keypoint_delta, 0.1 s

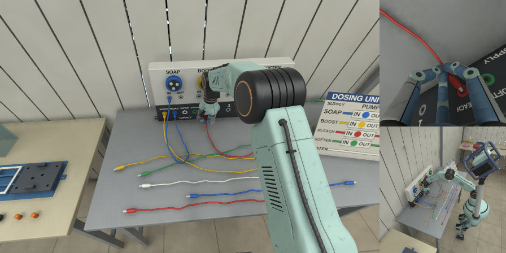R 89 627 587, 0 100 9, -44 -8 90, 0, tips 0 -5 147, 11 4 147, -5 4 148. Base. Head -6 49. Camera 676, 0 75 66, 100 0 0

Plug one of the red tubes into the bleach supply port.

R501500500500501499496499510t500514492i481492489m518489487 B500500500
